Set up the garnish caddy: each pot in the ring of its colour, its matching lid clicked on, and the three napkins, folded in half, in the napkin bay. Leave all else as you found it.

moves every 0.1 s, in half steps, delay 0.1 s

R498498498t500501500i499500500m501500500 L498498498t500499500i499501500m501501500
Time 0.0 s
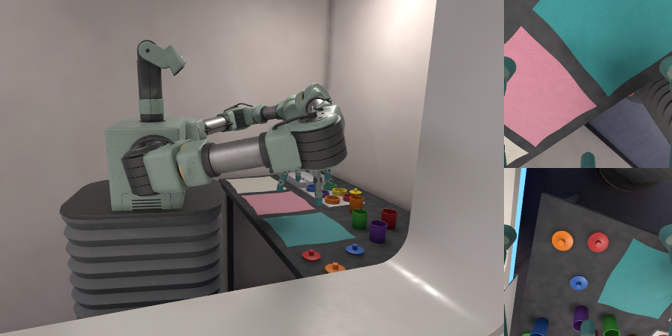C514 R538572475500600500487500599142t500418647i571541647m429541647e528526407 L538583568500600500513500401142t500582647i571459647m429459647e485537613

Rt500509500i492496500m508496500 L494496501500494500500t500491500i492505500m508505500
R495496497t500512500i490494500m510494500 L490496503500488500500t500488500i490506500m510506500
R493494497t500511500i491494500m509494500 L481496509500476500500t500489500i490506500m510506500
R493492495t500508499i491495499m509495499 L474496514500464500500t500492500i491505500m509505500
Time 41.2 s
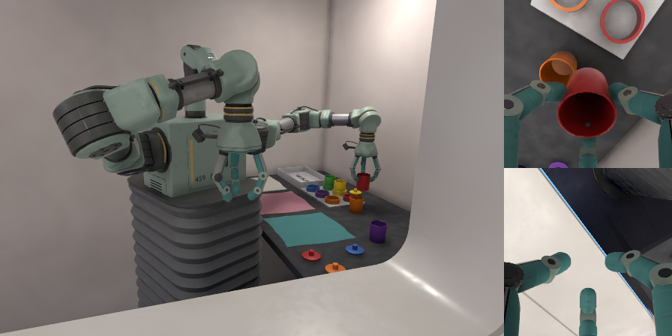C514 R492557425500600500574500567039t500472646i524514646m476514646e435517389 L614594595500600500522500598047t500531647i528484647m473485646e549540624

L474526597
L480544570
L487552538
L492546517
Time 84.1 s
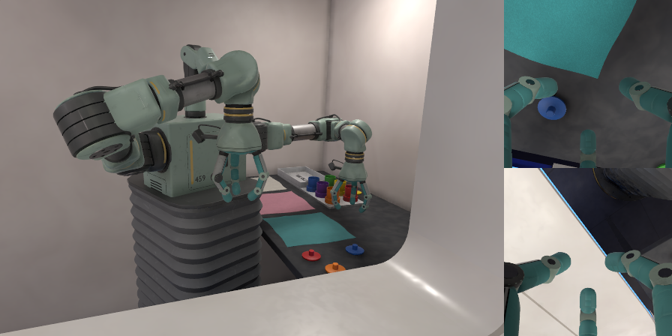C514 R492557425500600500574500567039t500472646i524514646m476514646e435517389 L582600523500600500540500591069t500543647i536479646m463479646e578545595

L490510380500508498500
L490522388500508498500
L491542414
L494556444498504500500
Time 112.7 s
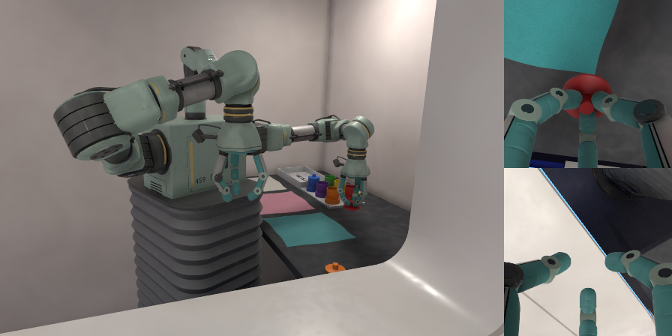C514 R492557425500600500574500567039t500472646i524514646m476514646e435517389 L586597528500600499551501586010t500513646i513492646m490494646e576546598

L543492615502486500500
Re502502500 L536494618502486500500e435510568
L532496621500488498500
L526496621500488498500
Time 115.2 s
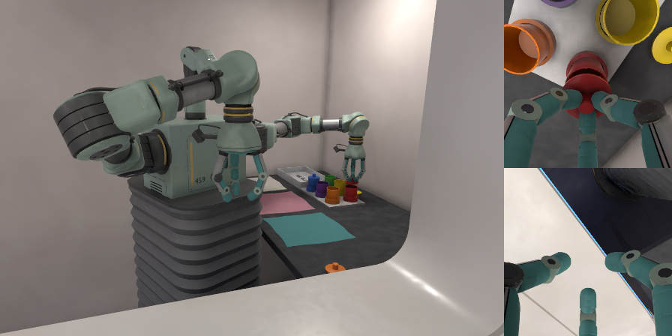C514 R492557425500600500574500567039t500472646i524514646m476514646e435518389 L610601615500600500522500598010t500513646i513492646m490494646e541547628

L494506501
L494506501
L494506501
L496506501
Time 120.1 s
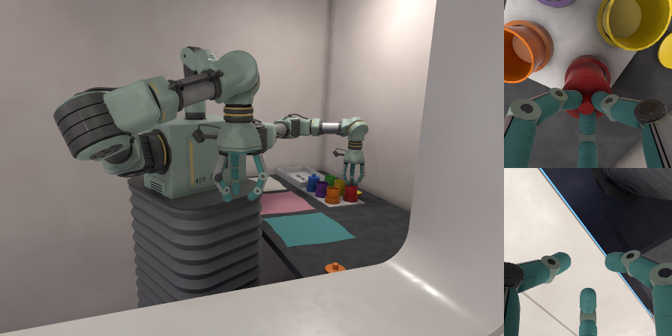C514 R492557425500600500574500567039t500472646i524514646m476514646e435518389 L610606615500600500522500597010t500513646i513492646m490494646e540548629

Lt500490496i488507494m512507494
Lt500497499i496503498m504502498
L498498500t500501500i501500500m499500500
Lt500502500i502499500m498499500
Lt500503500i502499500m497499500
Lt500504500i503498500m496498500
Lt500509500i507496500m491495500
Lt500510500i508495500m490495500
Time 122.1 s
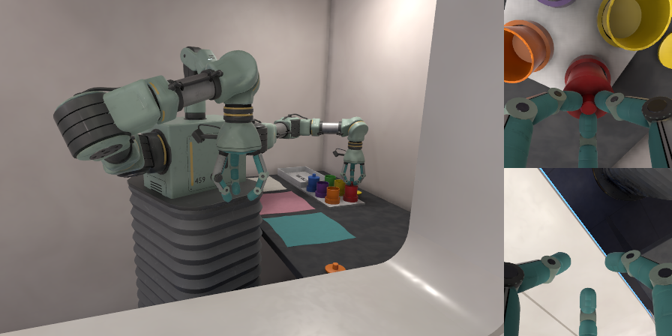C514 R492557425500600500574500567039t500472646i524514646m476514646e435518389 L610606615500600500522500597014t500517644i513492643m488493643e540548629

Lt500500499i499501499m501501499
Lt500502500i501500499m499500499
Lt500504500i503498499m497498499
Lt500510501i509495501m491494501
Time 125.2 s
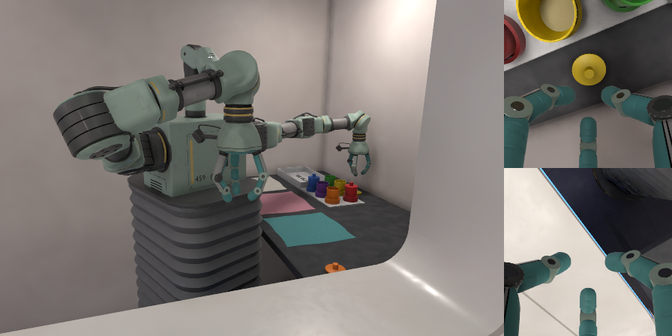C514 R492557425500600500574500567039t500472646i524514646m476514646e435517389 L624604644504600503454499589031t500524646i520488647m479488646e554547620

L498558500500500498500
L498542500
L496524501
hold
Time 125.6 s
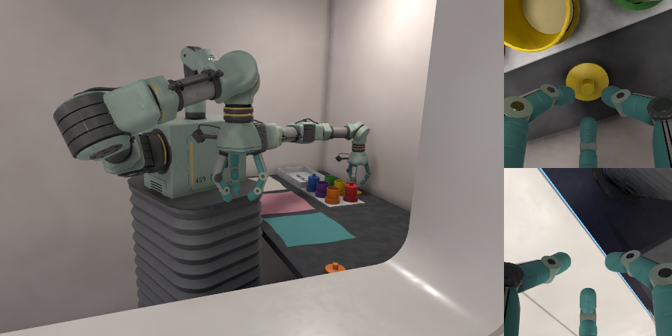C514 R492557425500600500574500567039t500472646i524514646m476514646e435518389 L624615645504600504453499588032t500524646i520488647m479488646e555552620

hold
L496498499
hold
hold
hold
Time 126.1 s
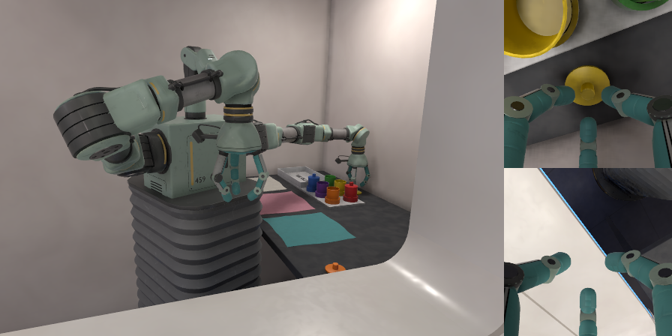C514 R492557425500600500574500567039t500472646i524514646m476514646e435518389 L624617645504600504453499588032t500524646i520488647m479488646e555553620

L498500500
L496504501
L496506501
L496508501
L496508501
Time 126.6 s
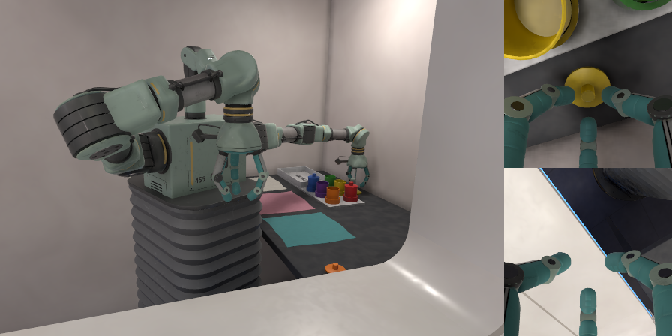C514 R492557425500600500574500567039t500472646i524514646m476514646e435518389 L624618645504600504453499588032t500524646i520488647m479488646e555553620

L498506500
L498506498
L498506498
L496508499
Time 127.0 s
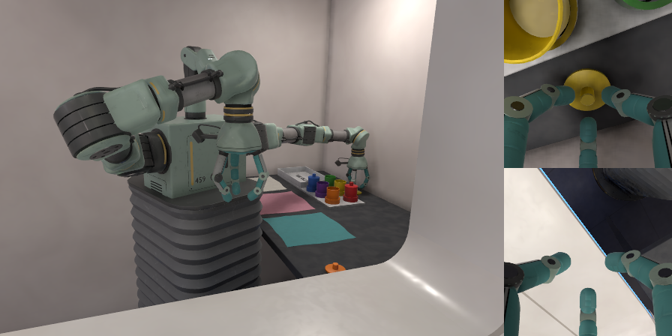C514 R492557425500600500574500567039t500472646i524514646m476514646e435518389 L624620645504600504453499588032t500524646i520488647m479488646e555554619

L496506501
L496506501
L496506501
L496506499
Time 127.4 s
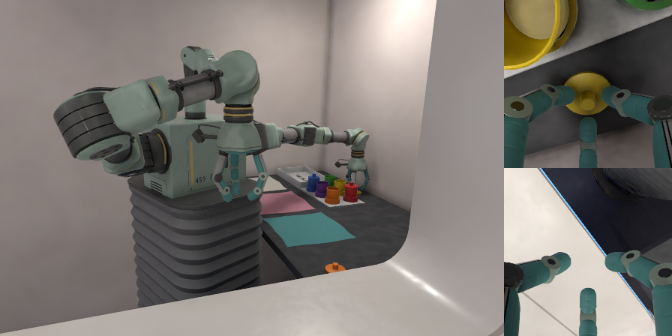C514 R492557425500600500574500567039t500472646i524514646m476514646e435518389 L624621645504600504453499588032t500524646i520488647m479488646e555555619

L496506499
L496508499
hold
L496496501
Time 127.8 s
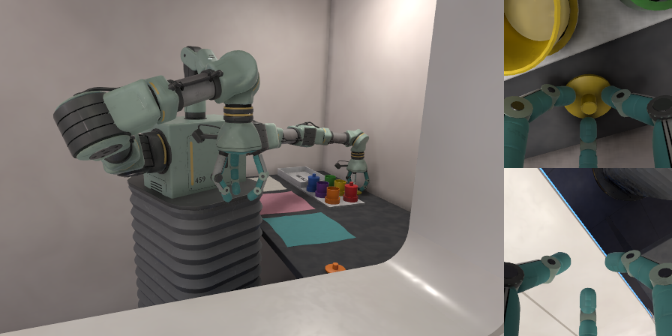C514 R492557425500600500574500567039t500472646i524514646m476514646e435518389 L624623645504600503453499588031t500524646i520489646m479488646e555555619

Li502499501
Li502498501
hold
Li502499501
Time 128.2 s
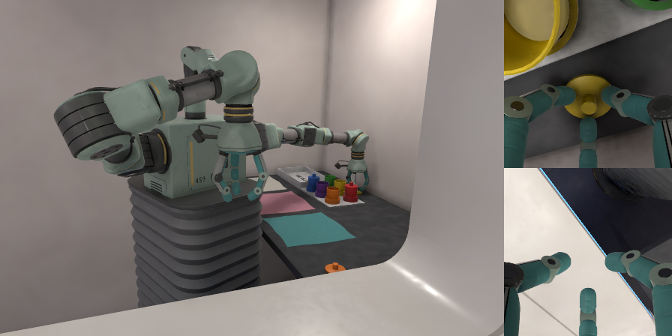C514 R492557425500600500574500567039t500472646i524514646m476514646e435518389 L624623645504600503453499588031t500524646i520488646m479488646e555555619

Li502499501
hold
hold
Li502499500
L498496500t500495500i496503500m504502500
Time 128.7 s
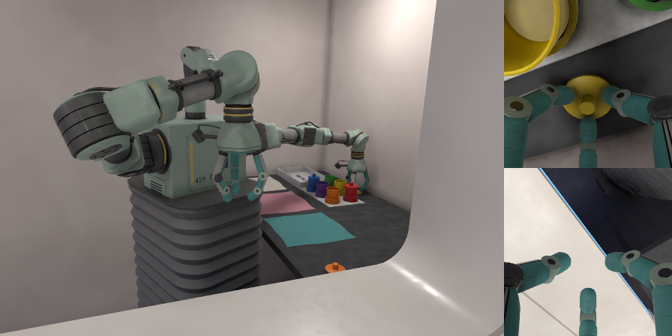C514 R492557425500600500574500567039t500472646i524514646m476514646e435518389 L624623645504600504453499588032t500524646i520488647m479488646e555555619

hold
Lt500495500m504502500
Lt500495500i495503500m504502500
Lt500495500i495503500m504502500
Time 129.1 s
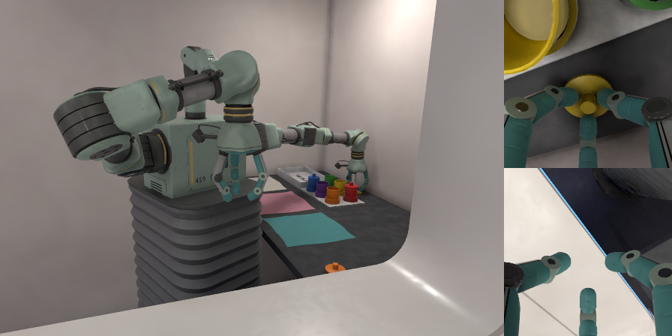C514 R492557425500600500574500567039t500472646i524514646m476514646e435518389 L624623645504600504453499588023t500519647i517490647m483490646e555555619

Lt500495500i495503500m504502500
Lt500495500i495503500m504502500
Lt500499500i499500500m504502500
Lm504502500
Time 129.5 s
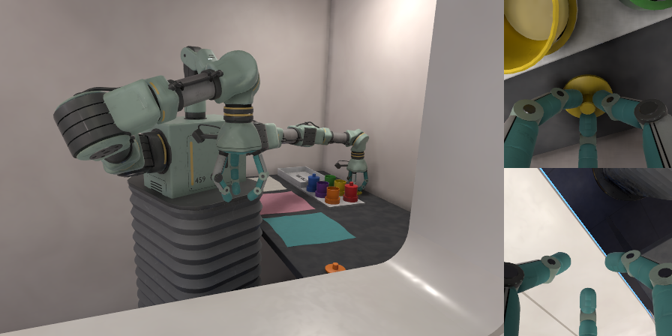C514 R492557425500600500574500567039t500472646i524514646m476514646e435518389 L624622645504600504453499588014t500514647i513493648m487492647e555555619

Lt500496498i494503497m504502498
Lt500491496i488507494m509505495
Lt500489495i486508492m511506493
hold
hold
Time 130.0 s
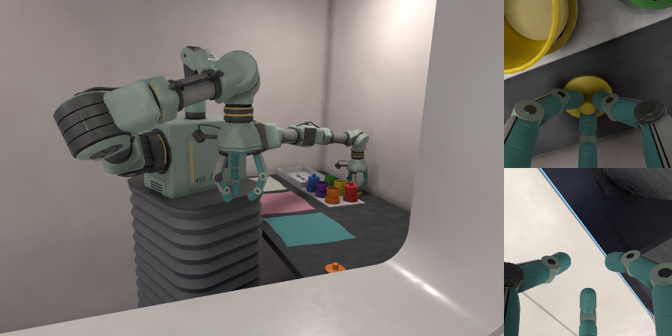C514 R492557425500600500574500567039t500472646i524514646m476514646e435518389 L624623645504600504453499588011t500513647i512493647m488493647e555555619

L496484499i488508493
L496468499
L496448499
L496430499
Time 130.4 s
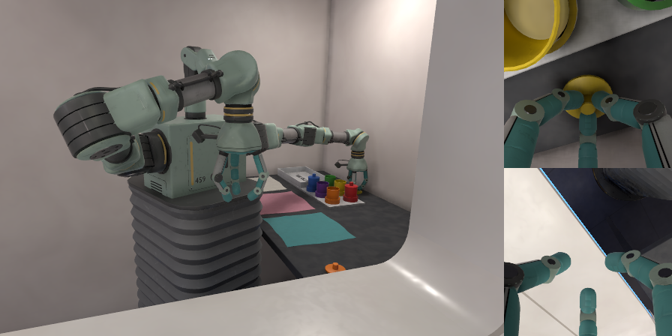C514 R492557425500600500574500567039t500472646i524514646m476514646e435518389 L624621645505600504453499588011t500513647i512493647m488493646e555554619

L496408501
L496394499
L487398494500510500500t500490495i487509493m511507494
L476416489500520502500t500488494i486510491m513508492e482474513
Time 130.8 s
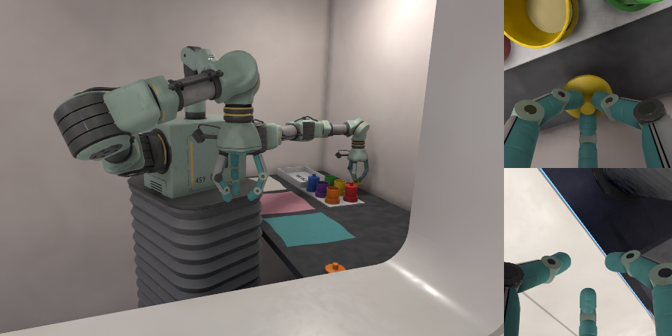C514 R492557425500600500574500567039t500472646i524514646m476514646e435518389 L624608645505600504453499588011t500513647i512493647m488493646e554549620

L463446485500532502500t500487493i484510490m514508491e465484523
L455470484500538502500i483511489m515509490
L451488481498542502500m515509491
L449494481498544502500
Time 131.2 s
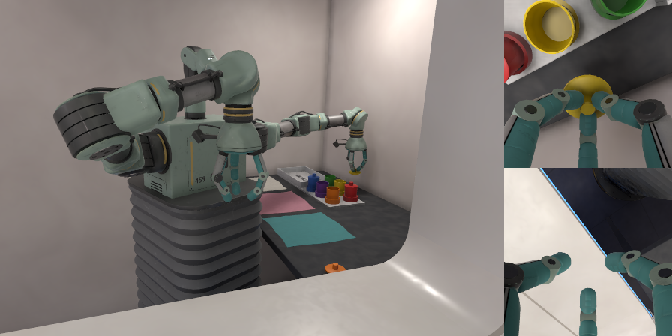C514 R492557425500600500574500567039t500472646i524514646m476514646e435518389 L619597643504600503467498594010t500513646i512493647m489493646e549545624

L448498479498544502500
L449498481498544502500
L451498481498544500500
L451498481498544500500
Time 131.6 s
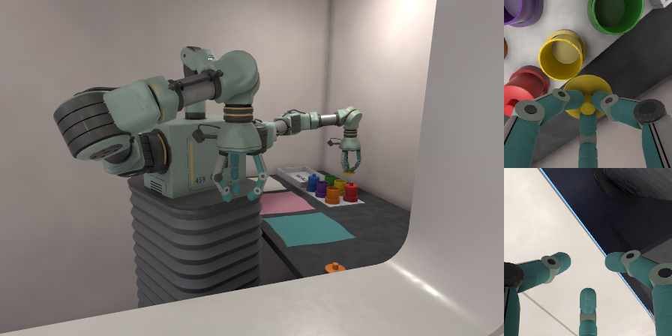C514 R492557425500600500574500567039t500472646i524514646m476514646e435518389 L612597640504600502491499600010t500513646i512493647m489493646e540544629

L455500482498540500500e458502516
L461504485498534500500e468504513
L472514490500524500500e481512509
L481522493500514500500e487516506
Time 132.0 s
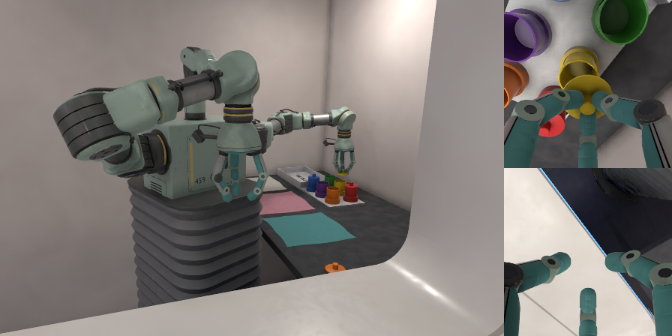C514 R492557425500600500574500567039t500472646i524514646m476514646e435518389 L604598637504600500515499599010t500513646i512493647m489494646e532544632

L489520496
hold
hold
hold
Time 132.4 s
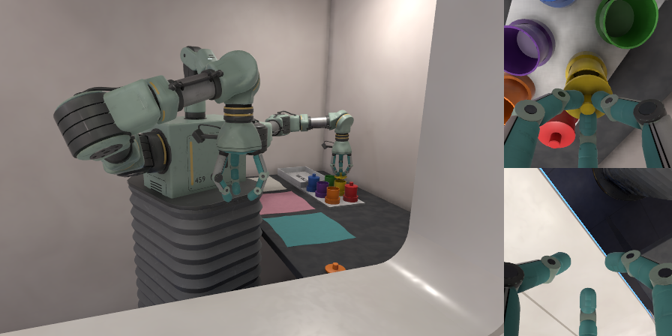C514 R492557425500600500574500567039t500472646i524514646m476514646e435518389 L602601636504600500521499598010t500513646i512493647m489494646e530546633

hold
L496498501
L496502501
L496506501
L496508501
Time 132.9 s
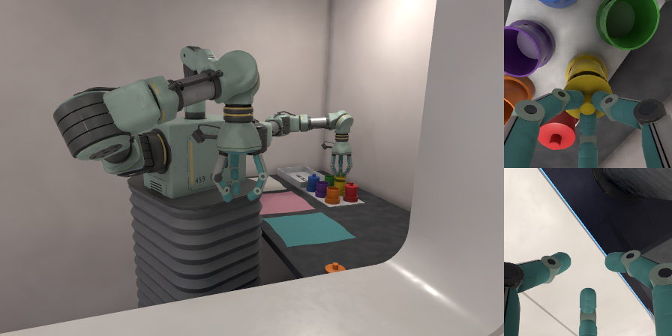C514 R492557425500600500574500567039t500472646i524514646m476514646e435518389 L602602636504600500521499598010t500513646i512493647m489494646e530546633

L496508501
L498506500
L498506500
L498506500
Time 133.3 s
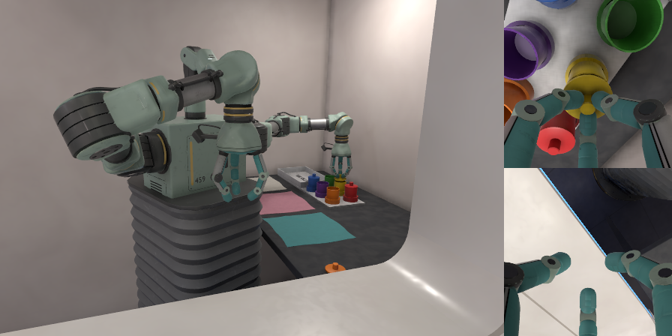C514 R492557425500600500574500567039t500472646i524514646m476514646e435518389 L602603636503600500521499598010t500513646i512493647m489494646e529547633

L496508501i484512489m514508491
L496508501
L496508501
L498508500
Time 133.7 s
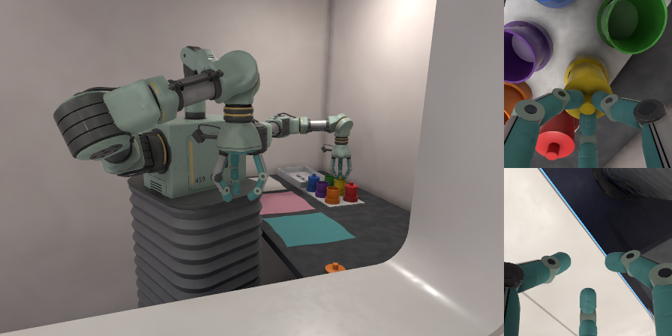C514 R492557425500600500574500567039t500472646i524514646m476514646e435518389 L602605636504600500521499598010t500513646i512494647m489493646e529548633

L498506500
L498508500
L498496500
L498496500
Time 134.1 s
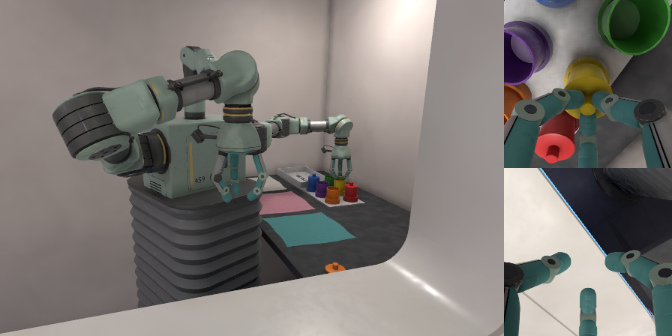C514 R492557425500600500574500567039t500472646i524514646m476514646e435518389 L602606636504600500521499598010t500513646i512494646m489494646e530548633

hold
hold
hold
hold
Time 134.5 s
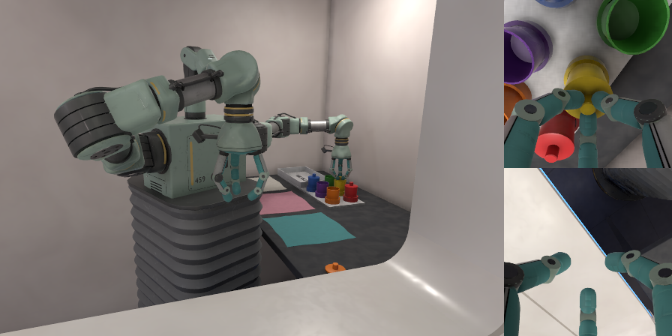C514 R492557425500600500574500567039t500472646i524514646m476514646e435518389 L602606636503600500521499598010t500513646i512494646m489494646e530548633

L496500501
L498506500
L498510500
L498512500
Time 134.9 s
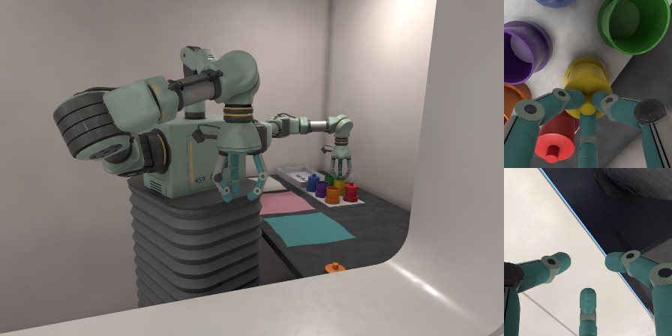C514 R492557425500600500574500567039t500472646i524514646m476514646e435518389 L602606636504600500521499598010t500513646i512494646m489494645e529548633

L498514500
hold
L498516500
Li483509491m515508492
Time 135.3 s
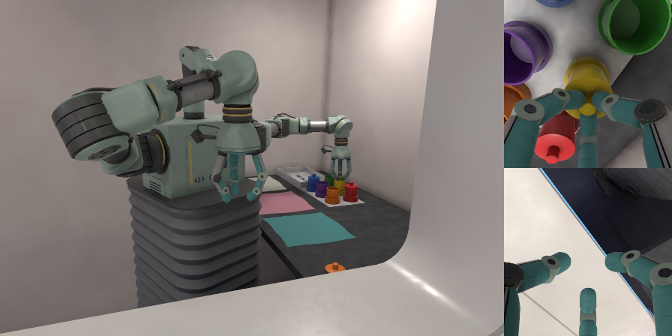C514 R492557425500600500574500567039t500472646i524514646m476514646e435518389 L602606636504600500521499598010t500513646i512494646m489494645e530549633

L498518502
hold
hold
hold
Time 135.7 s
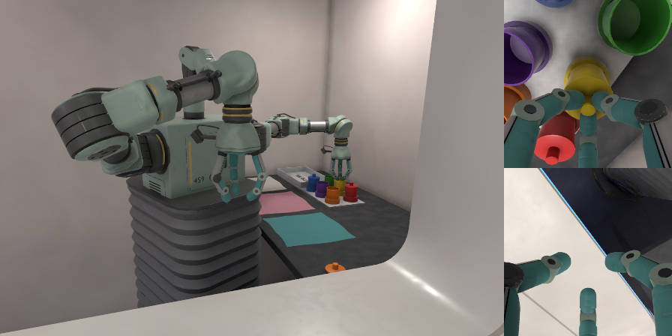C514 R492557425500600500574500567039t500472646i524514646m476514646e435518389 L602606636504600500521499598010t500513646i511494646m488494645e530549633

L500502502
hold
L500498502
L498494500
L498488500
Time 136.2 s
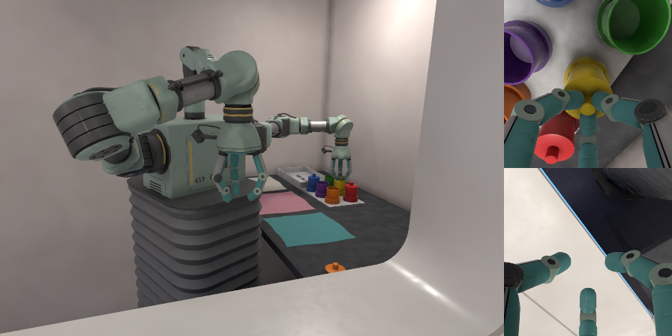C514 R492557425500600500574500567039t500472646i524514646m476514646e435518389 L602606636503600500521499598010t500513646i512494646m488493646e530548633

L498482500
Li482510489m515509491
hold
hold
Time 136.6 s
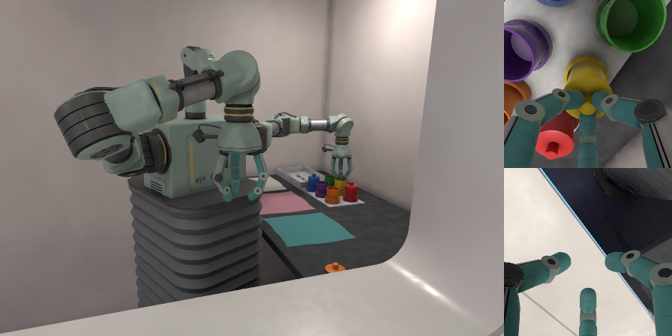C514 R492557425500600500574500567039t500472646i524514646m476514646e435518389 L603605636503600500521499598010t500513646i512493647m488493646e530547633

hold
hold
L496500501
L496504501
L496508499
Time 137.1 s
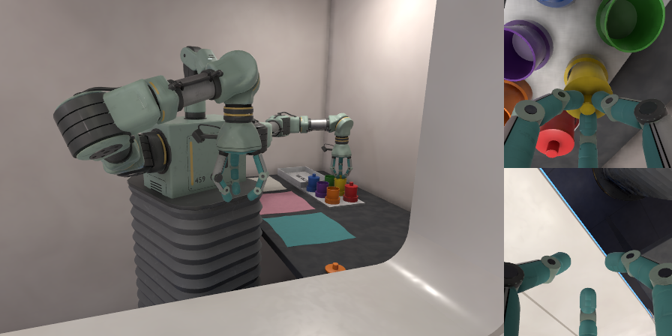C514 R492557425500600500574500567039t500472646i524514646m476514646e435518389 L602604636504600500521499598010t500513646i512493647m488494646e530547633

L496508499
hold
L498500500
hold
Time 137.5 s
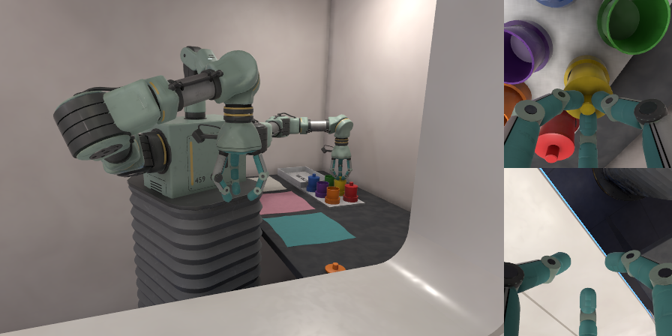C514 R492557425500600500574500567039t500472646i524514646m476514646e435518389 L602606636504600500521499598010t500513646i511493647m488494646e529548633

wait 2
Lt500493497i491506495m508504496
Lt500499500i500500501m501500500
Lt500501500i501499500m499499500
Lt500503500i502499500m498499500
L496500501t500504499i503498499m497498499
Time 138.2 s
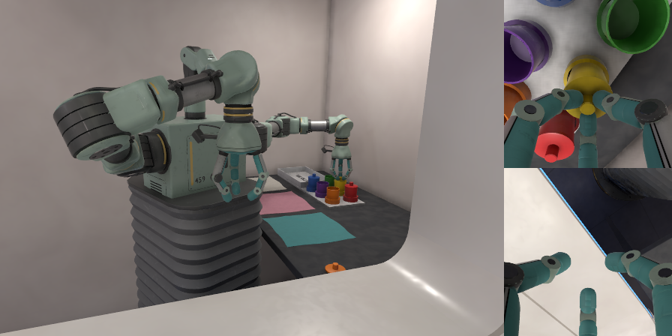C514 R492557425500600500574500567039t500472646i524514646m476514646e435518389 L602606636504600500521499598014t500515647i513493647m487493646e530548633

Lt500508500i508495500m493496500
Lt500514500i516491500m487492500
Li517490500m490494501
Lt500510500i516491499
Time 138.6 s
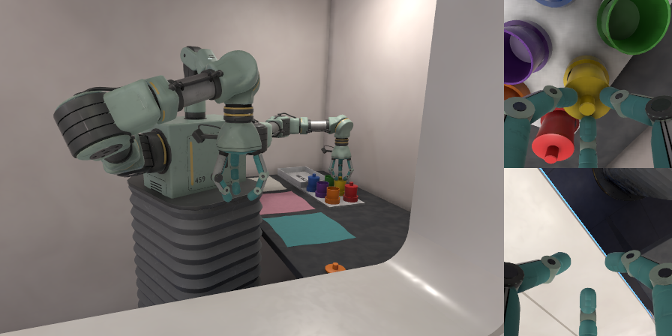C514 R492557425500600500574500567039t500472646i524514646m476514646e435518389 L602606636504600500521499598033t500525646i521488646m479488646e530548633

Lt500503500m497498500
Li501500500
Li495503501
Lt500499500
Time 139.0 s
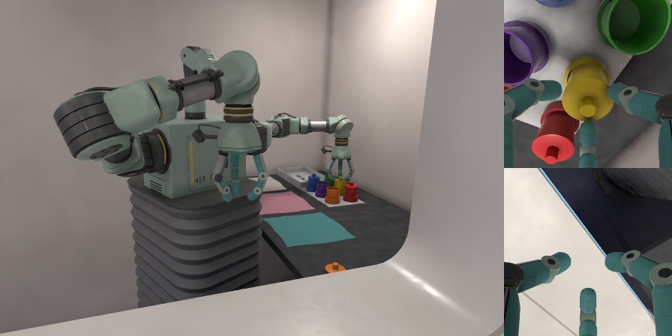C514 R492557425500600500574500567039t500472646i524514646m476514646e435518389 L602606636503600500521499598049t500531646i532482645m474485646e530548633

hold
hold
hold
L498484500t500496500i497502500m503502500
L498468498i496502500
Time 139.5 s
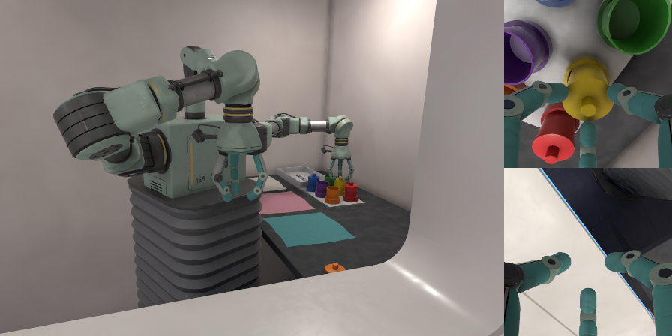C514 R492557425500600500574500567039t500472646i524514646m476514646e435518389 L602606636504600500521499598045t500530646i527485646m474485646e530548633

L497448490500502500500t500496500m503502500
L492440475t500497500i496502500m503502500
L488452443500504502500t500498499i497502499m503502499e500486500
L483470412500506502500t500494498i492505497m508505497e496500501
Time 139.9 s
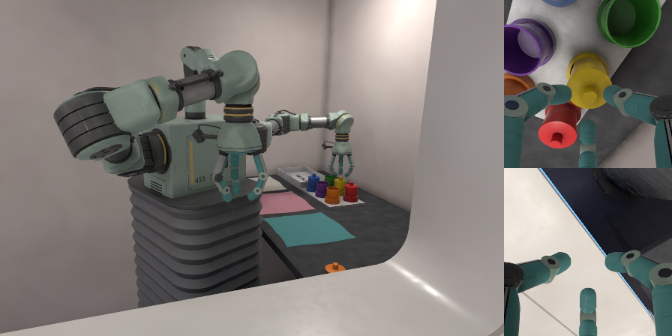C514 R492557425500600500574500567039t500472646i524514646m476514646e435518389 L602600635503600500521499598036t500525646i523487646m477487646e529544633

L479488388500508502500t500499500i499501500m501501500
L476498380500510502500t500495499i494503498m506503498
L476498376498508502500t500503502i503498502m497498502
L476498376498508500500t500502501
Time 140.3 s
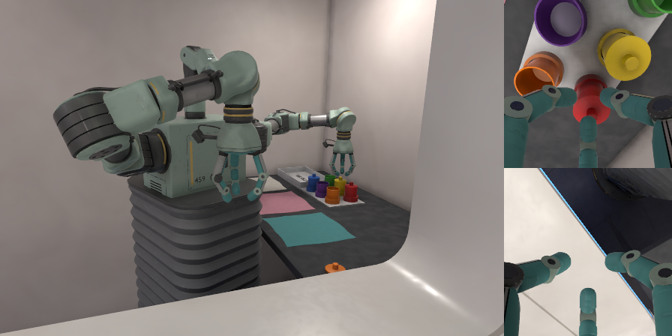C514 R492557425500600500574500567039t500472646i524514646m476514646e435518389 L599597619502600501525499597027t500522645i518489645m481490645e529544633

L476500376498508500500
L476500376498510500500e540518486
L475500374498510502500
L478500376498508502500
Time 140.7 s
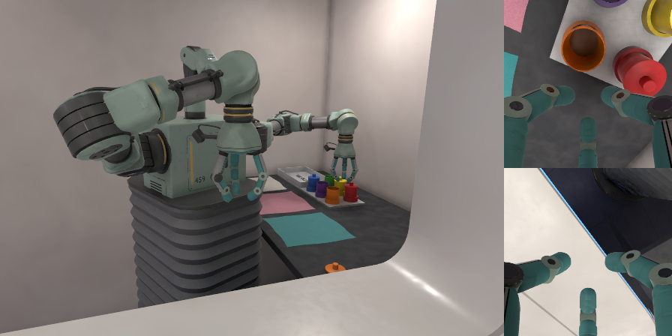C514 R492557425500600500574500567039t500472646i524514646m476514646e435518389 L596597598502600500530499595032t500524647i521488646m479488646e533546632

L478500376500508502500
L476500376500508502500
L476500376500510502500
L474500377498510502500e578510450
